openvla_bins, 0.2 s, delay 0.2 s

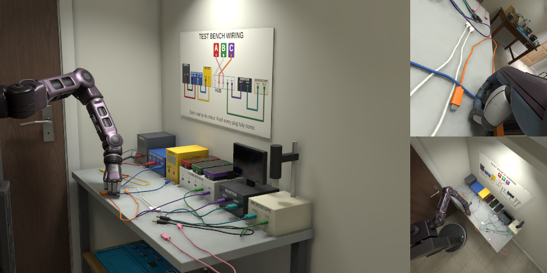R -311 214 1673, 0 98 19, 18 19 -97, 0, tips 14 31 89, 16 44 90, 5 36 58, -8 34 52, -18 33 47. Base. Camera 523, 0 -98 -19

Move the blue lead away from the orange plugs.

128 124 128 128 128 128 0 128 128 128 128 128 128 128 128 128 128 129 126 128 129 127 128 128 128
